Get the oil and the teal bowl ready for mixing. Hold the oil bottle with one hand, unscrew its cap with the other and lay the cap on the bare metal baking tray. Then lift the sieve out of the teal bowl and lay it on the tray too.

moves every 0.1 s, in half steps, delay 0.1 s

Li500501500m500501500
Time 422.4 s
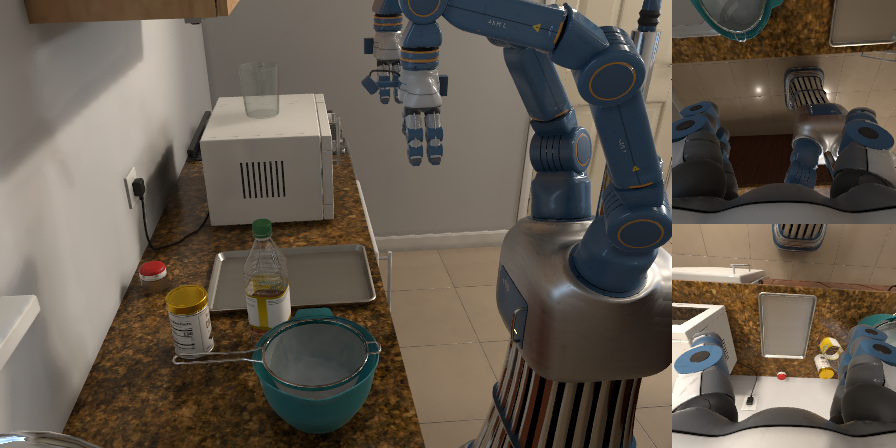C527 R524581566500600500507500400115t500428616i515570617m485570617e594554585 L529582483500600500493500600114t500572616i515429617m485429617e602555483

L487512507503508508500t500495500i500505500m500505500
L469532515508518521500
L452548522511524531500t500495500i500505500m500505500
R502498500 L442556525513526539500t500496500i500504500m500504500
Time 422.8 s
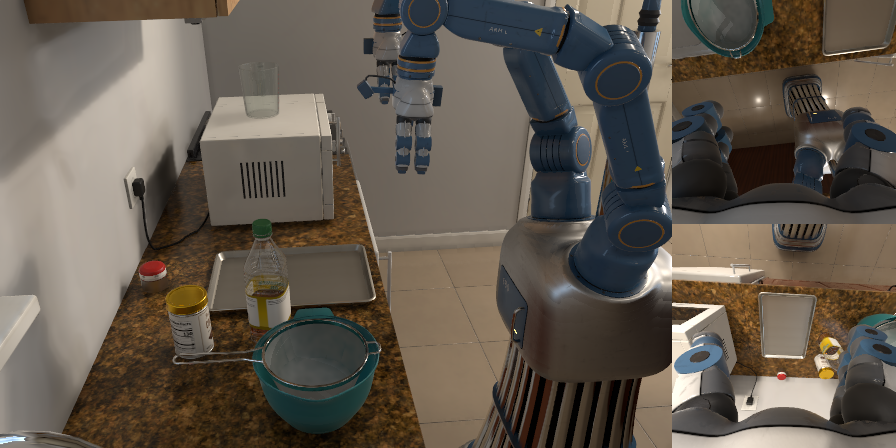C527 R524581566500600500507500400115t500428616i515570617m485570617e594554585 L523589486487599506505495600110t500567616i515435618m485435618e605554480

L437560527512526545500t500495502i500504501m500504501
L439560527512522549500t500498500i500501500m500501500
L441560527510518551500t500496501i500503501m500503501
L441558527507514553500t500491501i500507501m500507501
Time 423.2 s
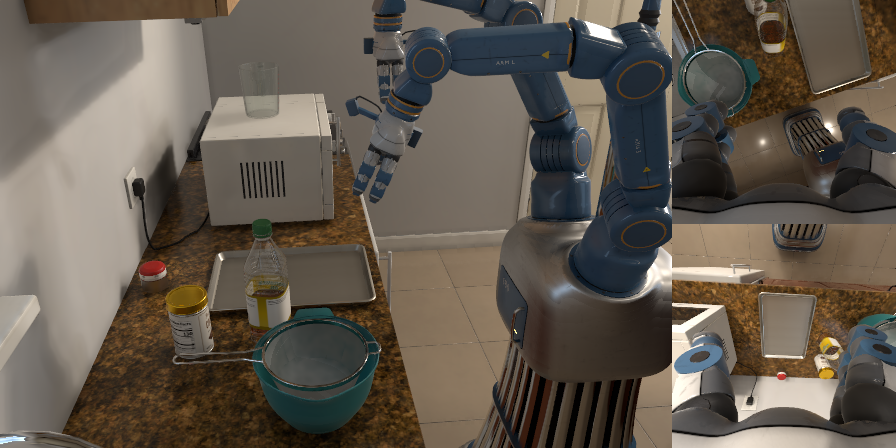C527 R524581566500600500507500400115t500428616i515570617m485570617e594554585 L509602491456588518524492597103t500563617i515437618m485437618e610553477

L441556527505510555500t500501500i500501500m500501500
L446554525505506555500t500497500i500503500m500503500
L450556522505500555500t500505499i500496499m500496499
L452558520505496555500t500504499
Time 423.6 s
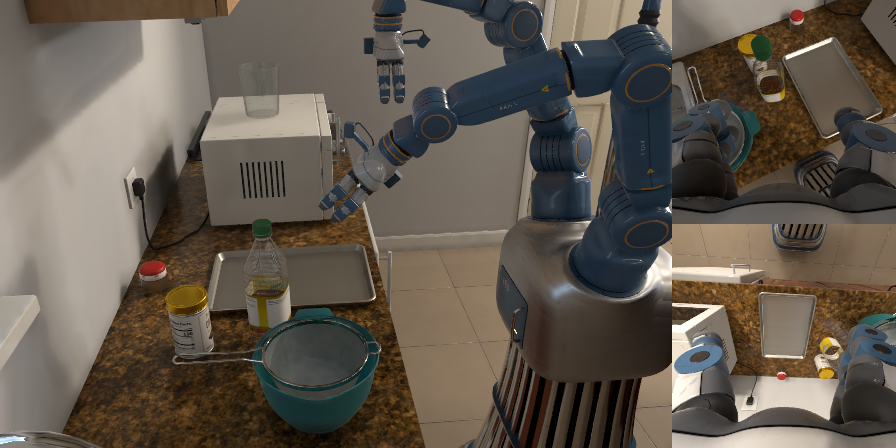C527 R524581567500600500507500400115t500428616i515570617m485570617e594554585 L497615497427564524531500595097t500560617i515441618m485441618e609555474

L454558516505492555500
L457560512505488555500t500502499
L461560513509482553500
L463564515512478549500
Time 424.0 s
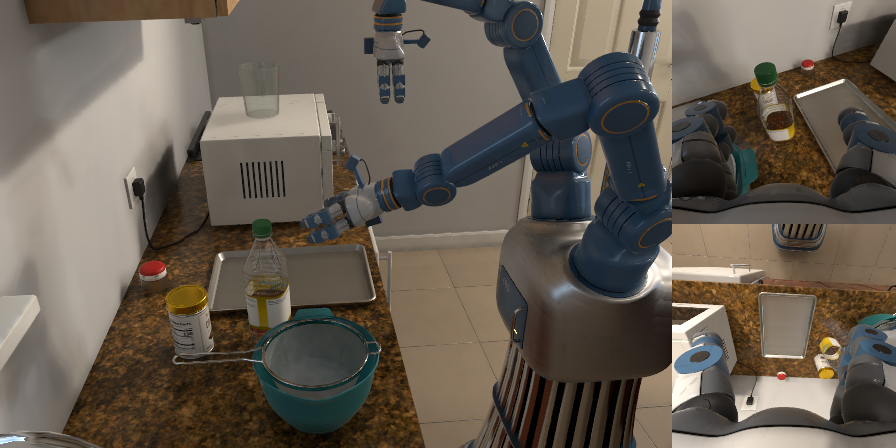C527 R524581566500600500507500400115t500428616i515570617m485570617e594554585 L488628500406530518521506598104t500564616i515437618m485437618e595566465

L467570515512474545500
L469578511510468541500e388604518
L475576506507470529500
L484570505505478512500
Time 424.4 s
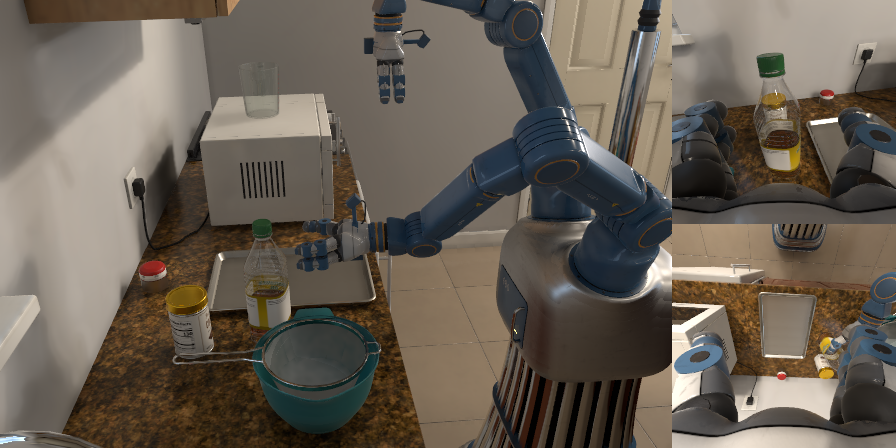C527 R524581566500600500507500400115t500428616i515570617m485570617e594554585 L481644503400502499499502600104t500564616i515437618m485437618e574586467

L492548501504488504500
L498520500
hold
hold
